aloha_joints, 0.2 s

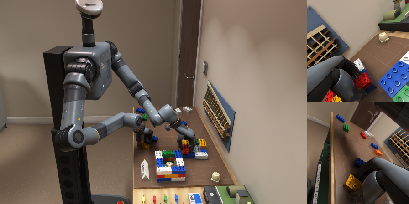R joints 1 52 -58 131 20 -48 9, 332 -61 33, -1 -1 -100, 52 86 -1, 33, tips 17 22 124, 26 72 125, 6 71 125, -13 40 67. L joints 39 3 -62 73 -1 -74 73, 566 -118 61, 1 0 -100, -100 0 -1, 28, tips 17 -25 124, 25 -69 125, 6 -69 124, -13 -42 58. Torso joints 786. Base. Camera 477 -1283 825, -7 91 -40, 100 8 2
[0.677, 0.044, -1.086, 1.273, -0.009, -1.287, 1.275, 0.29, 0.017, -0.025, 0.124, 0.025, -0.069, 0.125, 0.006, -0.069, 0.124, -0.013, -0.042, 0.058, 0.012, 0.907, -1.004, 2.283, 0.353, -0.845, 0.164, 0.34, 0.017, 0.022, 0.124, 0.026, 0.072, 0.125, 0.006, 0.071, 0.125, -0.013, 0.040, 0.067, 0.786, 0.000, 0.000, 0.000]

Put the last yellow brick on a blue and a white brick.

[0.674, 0.046, -1.087, 1.271, -0.010, -1.283, 1.276, 0.14, 0.018, -0.032, 0.122, 0.026, -0.065, 0.124, 0.006, -0.066, 0.124, -0.013, -0.042, 0.058, 0.013, 0.905, -1.005, 2.277, 0.354, -0.842, 0.162, 0.14, 0.017, 0.027, 0.123, 0.025, 0.068, 0.124, 0.006, 0.068, 0.124, -0.013, 0.040, 0.067, 0.786, 0.000, 0.000, 0.000]
